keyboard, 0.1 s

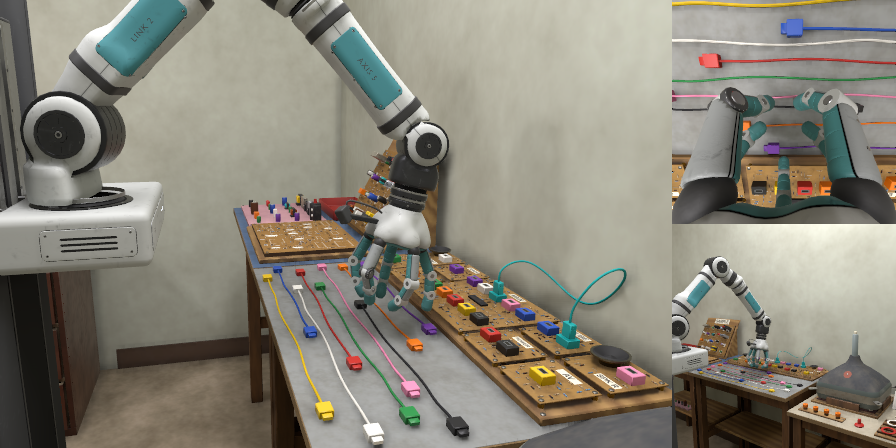R 76 308 844, -24 97 -6, 62 20 76, 81, tips 0 -32 147, 30 -10 147, 19 26 147, -49 67 148, -30 -10 147. Base. Camera 373, 0 22 98, 100 0 0

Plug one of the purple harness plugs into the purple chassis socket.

> z4 ring -1 1 0
